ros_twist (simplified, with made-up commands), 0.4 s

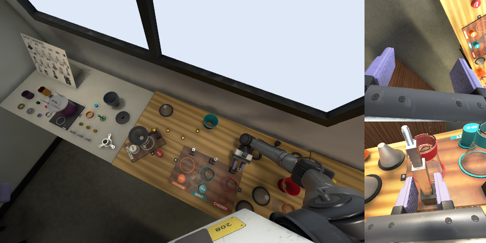R 146 -334 97, -68 66 -33, 70 72 0, 29. L 313 410 622, 0 0 -100, 0 -100 0, 94. Base. Head -20 69. Camera 213 -19 962, 34 -12 -93, -34 -94 0

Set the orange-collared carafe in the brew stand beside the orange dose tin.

right_twist: {linear: {x: 0.043, y: -0.042, z: 0.033}, angular: {x: 0.01, y: -0.02, z: 0.04}}
right_gripper: {position: 0.029}
left_twist: {linear: {x: 0.000, y: 0.000, z: 0.000}, angular: {x: 0.00, y: 0.00, z: 0.00}}
left_gripper: {position: 0.094}
cmd_vel: {linear: {x: 0.000, y: 0.000}, angular: {z: 0.000}}
head: {pan: 0.00, tilt: 0.00}
